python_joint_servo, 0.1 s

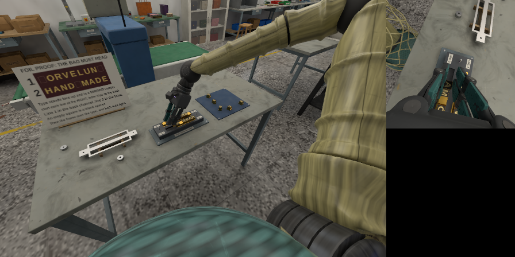R joints 134 41 39 117 -36 -45 -66, 633 -109 85, -10 48 -87, 98 20 0, 19. Torso joints 512. Base. Camera 126 -29 542, 65 -25 -72, -36 -93 0
arm.servo_j([2.347, 0.724, 0.673, 2.038, -0.627, -0.787, -1.153])
arm.gripper.move(0.019)
torso.move(0.512)
base.move(0.000, 0.000, 0.000)

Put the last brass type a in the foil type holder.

arm.servo_j([2.341, 0.722, 0.669, 2.038, -0.631, -0.781, -1.155])
arm.gripper.move(0.000)
